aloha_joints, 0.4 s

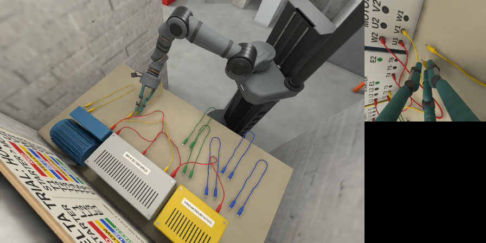R joints -26 61 66 95 -78 -64 -109, 685 14 49, 57 59 -57, 43 -81 -41, 16. Torso joints 822. Base. Camera 586 518 831, -13 -43 -90, -97 25 3
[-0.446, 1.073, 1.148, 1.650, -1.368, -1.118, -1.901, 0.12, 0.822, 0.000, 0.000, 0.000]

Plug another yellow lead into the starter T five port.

[-0.427, 1.080, 1.095, 1.688, -1.414, -1.131, -1.872, 0.00, 0.822, 0.000, 0.000, 0.000]
